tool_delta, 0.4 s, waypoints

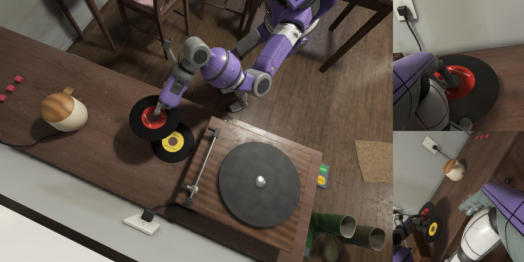R -67 419 754, 43 28 -86, -88 37 -31, 96, tips 15 -12 123, 21 106 124, 4 106 125, -13 107 122. L -109 599 312, -46 88 8, 23 3 97, 36, tips 16 -13 115, 15 -84 117, 6 -45 63, -10 -43 56. Camera 728, 4 94 33, 100 -4 0

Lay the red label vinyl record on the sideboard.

R500500500500500500500 L559537603493501513485t500492499i500508499m500500500r500501500
